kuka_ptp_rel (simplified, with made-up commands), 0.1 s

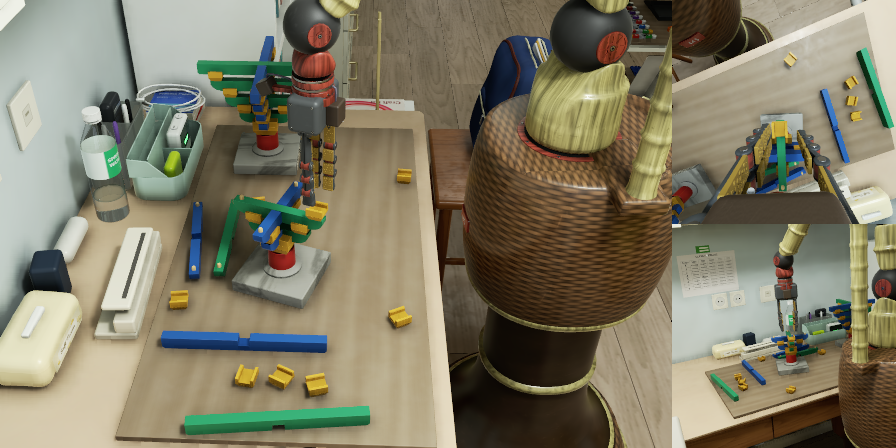R joints -16 3 36 103 0 39 -141, 490 130 243, 0 0 -100, 40 92 0, 41. Torso joints 265. Camera 493 1158 955, -3 -79 -61, -100 4 0

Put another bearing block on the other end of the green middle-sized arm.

PTP_REL {A1 -2.04, A2 1.44, A3 -0.31, A4 -1.63, A5 -0.07, A6 0.41, A7 2.58}
